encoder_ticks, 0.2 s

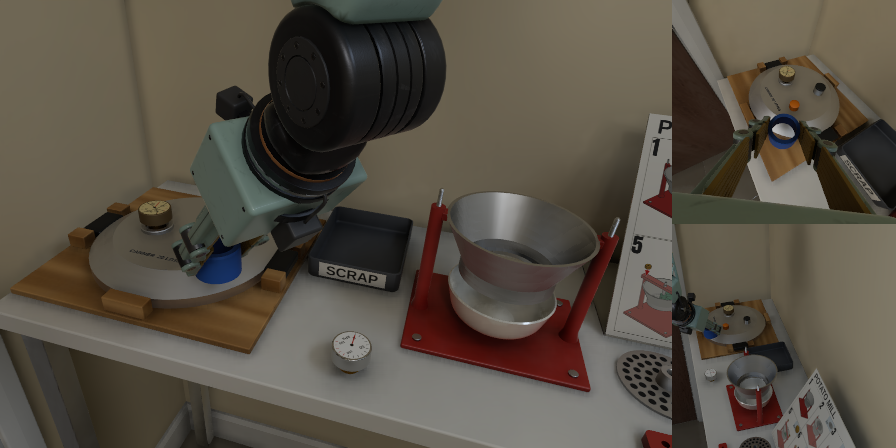R joints 35 42 133 0 -35 0, 671 -443 98, 54 -37 -75, -57 -82 0, 56. Torso joints 144. Camera 421 -17 425, 21 -84 -51, -96 -27 6
2442,2523,3557,2047,1645,2047,56,144

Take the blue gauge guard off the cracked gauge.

2444,2551,3592,2045,1592,2047,46,144
